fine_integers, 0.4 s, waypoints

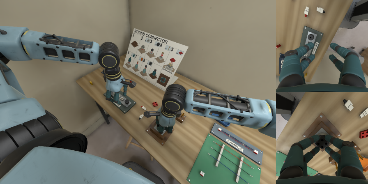R 354 26 867, 0 0 -100, 87 48 0, 13, tips 19 -14 130, 19 15 130, -19 16 130, -19 -14 130. L 356 262 947, 0 0 -100, -99 -11 0, 40, tips 18 28 131, 19 -28 131, -19 -28 131, -19 28 131. Base. Camera 122 37 1357, 57 29 -77, 45 -89 0
35376,2553,86742,15945,27046,65,1278,1902,-1402,12988,1857,1495,13005,-1857,1590,12994,-1857,-1416,12990,35640,26218,94742,23411,-20919,-49,3960,1831,2777,13109,1857,-2803,13133,-1857,-2798,13125,-1857,2804,13102,0,0,0

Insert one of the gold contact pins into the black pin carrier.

37639,561,90286,17358,26156,52,1958,1802,-1802,13088,1857,1795,13105,-1857,1790,13094,-1857,-1816,13090,35638,26237,94746,23414,-20921,-55,3920,1831,2762,13108,1857,-2798,13132,-1857,-2794,13123,-1857,2795,13100,-4,-6,-2
